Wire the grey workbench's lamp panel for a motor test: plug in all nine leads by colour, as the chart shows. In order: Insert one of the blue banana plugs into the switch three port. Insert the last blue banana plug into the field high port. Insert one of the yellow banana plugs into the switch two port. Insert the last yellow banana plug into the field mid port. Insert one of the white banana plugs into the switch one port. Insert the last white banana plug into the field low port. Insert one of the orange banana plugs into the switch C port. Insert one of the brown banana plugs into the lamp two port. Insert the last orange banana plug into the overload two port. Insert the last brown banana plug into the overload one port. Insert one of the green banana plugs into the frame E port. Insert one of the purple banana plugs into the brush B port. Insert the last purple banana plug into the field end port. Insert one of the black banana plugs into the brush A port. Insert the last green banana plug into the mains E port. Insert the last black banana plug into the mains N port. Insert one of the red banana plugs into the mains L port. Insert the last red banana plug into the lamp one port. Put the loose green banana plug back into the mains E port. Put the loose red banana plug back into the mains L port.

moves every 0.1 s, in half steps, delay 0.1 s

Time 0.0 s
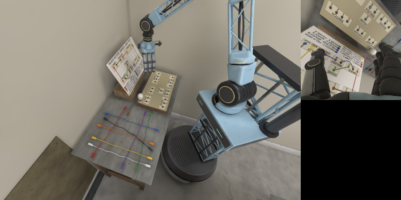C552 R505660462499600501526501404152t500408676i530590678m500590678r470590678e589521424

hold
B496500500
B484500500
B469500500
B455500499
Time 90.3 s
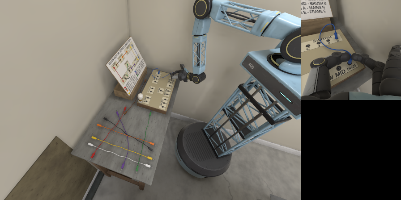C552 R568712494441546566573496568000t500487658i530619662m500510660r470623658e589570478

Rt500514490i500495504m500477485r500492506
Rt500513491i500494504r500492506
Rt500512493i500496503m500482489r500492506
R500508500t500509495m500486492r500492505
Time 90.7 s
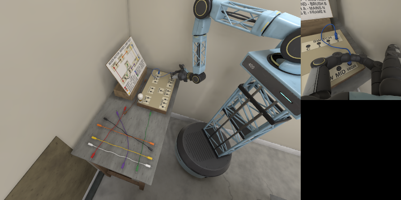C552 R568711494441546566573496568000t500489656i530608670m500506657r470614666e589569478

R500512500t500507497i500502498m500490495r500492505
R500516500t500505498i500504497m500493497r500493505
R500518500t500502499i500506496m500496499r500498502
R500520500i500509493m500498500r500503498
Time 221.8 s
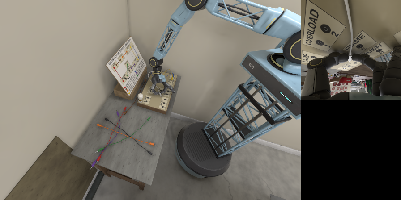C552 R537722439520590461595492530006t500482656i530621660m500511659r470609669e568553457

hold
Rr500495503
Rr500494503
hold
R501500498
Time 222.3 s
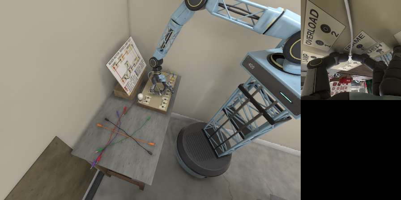C552 R537722439520590461595492530006t500482656i530621660m500511659r470601674e568553457

R502492496r500496502
R501476498
R501462498t500507497i500492506r500496501
R500454500t500506498i500492505m500490496e515460510
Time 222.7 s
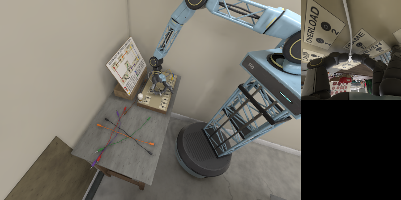C552 R537719438519590461595493531006t500482656i530615665m500511659r470597676e569549458

R500456500t500503499i500492505m500494498r500497501
R499472502i500492505m500496498r500499501
Ri500492505
R501500498i500492505
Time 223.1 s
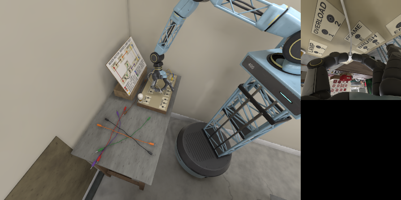C552 R537712438518590461595494530007t500482657i530606671m500512660r470594677e571544458

Ri500492504m500495497
hold
hold
R503496504503500504500i500497501
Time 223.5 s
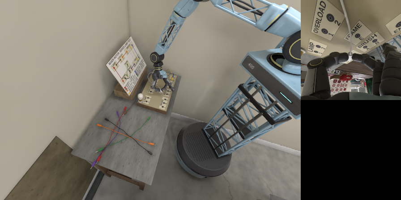C552 R537712438518590460595494530007t500482657i530597675m500512660r470594677e571544458

R507490508509500509500
R514480516517500520500
R521474520524500528500m500494497r500501499
R529470528530500533500
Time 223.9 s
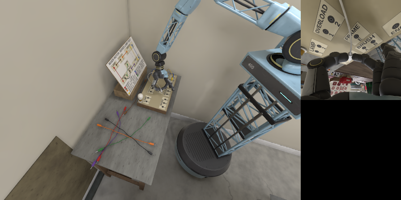C552 R538710441510594467595501530007t500482657i530595676m500512660r470594677e574534460

R531470531534500535500t500505498m500492496
R532468534536500536500m500491495
R534468535538500535500t500507497m500489494
R535468533539500533500t500507496m500488493
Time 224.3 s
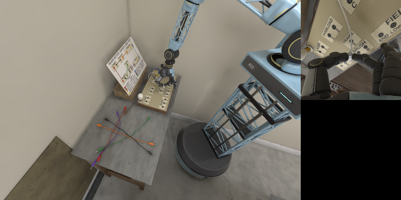C552 R544703448485598489593518533007t500482657i530595676m500512660r470595676e581522461

R533470532540500531500e496478485
R532474534543500531500t500508496m500487493e480494478
R532478534545500527500m500487494e468514475
R534488535548500524500e451540468
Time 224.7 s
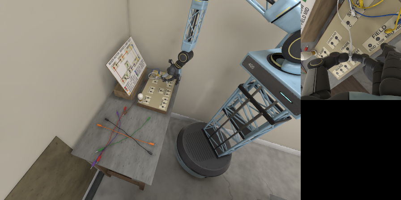C552 R550697456463591515587529540006t500482657i530595676m500512660r470595676e579519458

R537498539552502522500
R537510537554502516500
R537520537559502512500
R533524537561500508500
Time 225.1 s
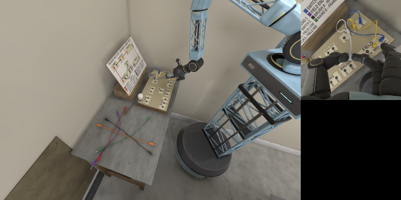C552 R556696464450575544583526550006t500482657i530595676m500512660r470595676e567535451

R532526534561500504500
R528528530556500504500
R525534522548502502500
R517538515535502502500
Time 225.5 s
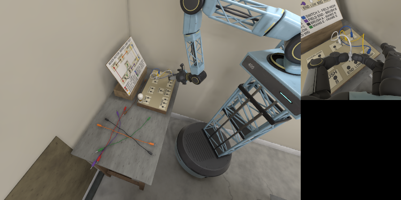C552 R562700472447551568581509558006t500482657i530595676m500512660r470595676e558561443

R510538507521502499500
R504532502509500500500
R500524500t500507497m500489494r500499500
R500514500502500501500t500504498i500499501m500493497r500499501
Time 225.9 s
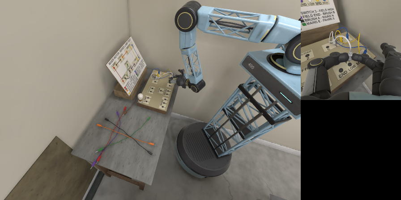C552 R564706473447542574581502558006t500482657i530595676m500512660r470595676e557573441

R502506501m500494498
Rt500504498
Rm500494497
hold
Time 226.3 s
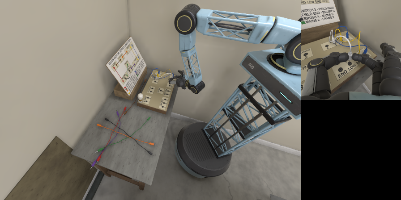C552 R564708473447541574581501558007t500482657i530594677m500512661r470594677e557574441

hold
R501508498
R501516498
R501520498498500499500e496514491
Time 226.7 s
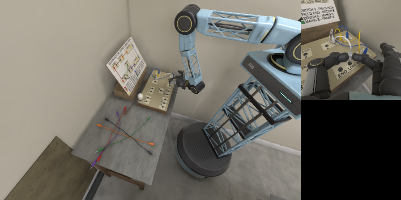C552 R564709473447541574582501558007t500482657i530594677m500512661r470594677e557576441

R500518500e497514492
R500516500e501514498
R499516502
R499512502
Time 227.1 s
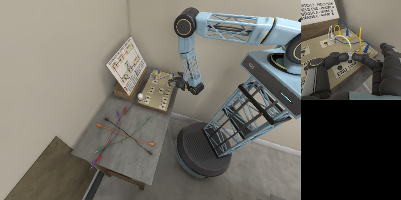C552 R564713473447542574582501558007t500482657i530594677m500512661r470594677e557578440

R500508500
R501504498
hold
hold
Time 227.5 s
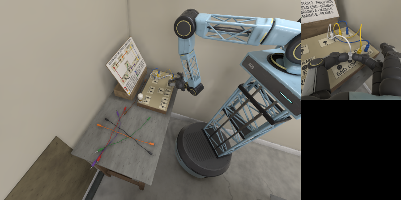C552 R564714474447542574582501558007t500482657i530594677m500512661r470594677e557579440

hold
hold
R500504500
R500508500
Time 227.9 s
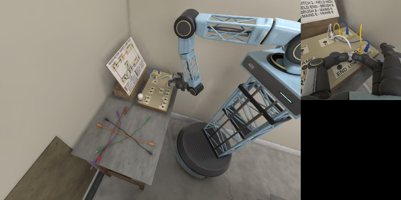C552 R564714473447542574581501558007t500482657i530594677m500512661r470594677e557579440

R500512500
R500512500i500501499m500493496
R500510500m500491495r500501499
Rt500505498m500490495
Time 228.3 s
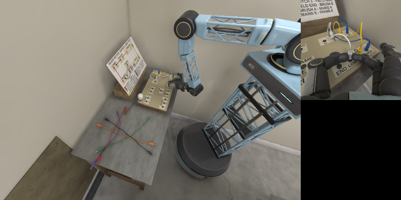C552 R564716473447542574581501558005t500483657i530594676m500511660r470594677e557581440

Rt500504498m500493496
Rt500505498m500492496
Rt500506497m500490495
Rt500507497m500489494
Rt500508496m500488493
hold
R500502500
R501502498
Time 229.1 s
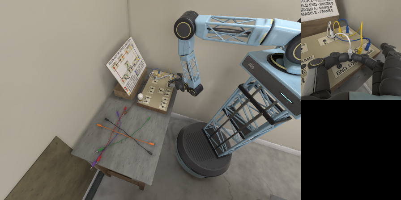C552 R564716473447542574581502558005t500483657i530595676m500511660r470595676e557581440

R504504497
R504508497
R504510497
R500508500
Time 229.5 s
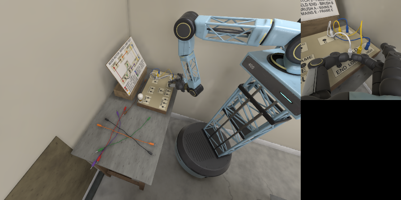C552 R564717473447542574581502558005t500483657i530595676m500511660r470595676e557582440

R500506500
hold
hold
hold
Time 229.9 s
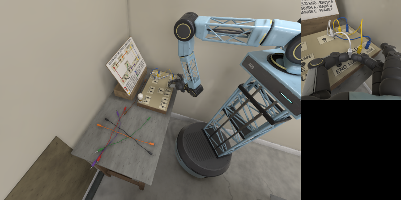C552 R564717473447542574581501558005t500483657i530595676m500511660r470595676e557583440

R500504500
R500506500
R500506500
R500506500
R500506500
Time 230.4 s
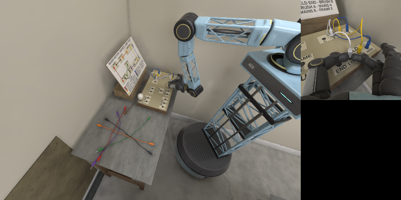C552 R564718473447542574581501558005t500483657i530595676m500511660r470595676e558584440

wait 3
Rt500508495m500489494
hold
hold
R500500500t500504498m500494498
R500496500t500500501m500499500
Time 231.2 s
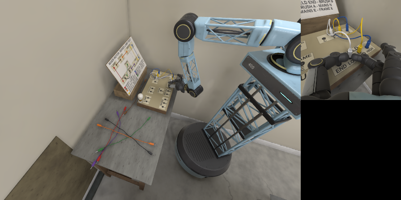C552 R564718473447542574581502558005t500483657i530595676m500511660r470595676e558584440

R496480503500500496500t500499500m500501500
R493464505499500493500
R489464512498500490500t500498500m500502500
R488476514497502487500t500498500
